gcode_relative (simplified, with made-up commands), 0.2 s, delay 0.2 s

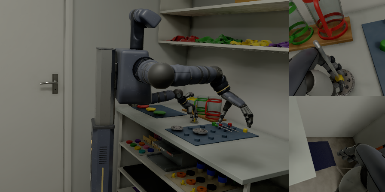R 398 -440 240, 0 0 -100, 87 -50 0, 96, tips 15 -12 123, 21 106 124, 4 106 125, -13 107 122, -28 104 102. L 566 382 27, 19 -28 -94, -83 -56 0, 7, tips 16 -36 123, 24 -58 125, 6 -60 124, -10 -41 57, -22 -41 51. Base. Camera -263 -1557 565, 23 96 -19, 97 -22 5

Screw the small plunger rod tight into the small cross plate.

T2 G91 G1 X1.6 Y1.2 Z-0.1 A0.3 B-0.2 C-19.2 S0.0
T2 M100 (thumb) -0.3 1.7 0.9
T2 M100 (ring) 0.1 -1.9 -0.7
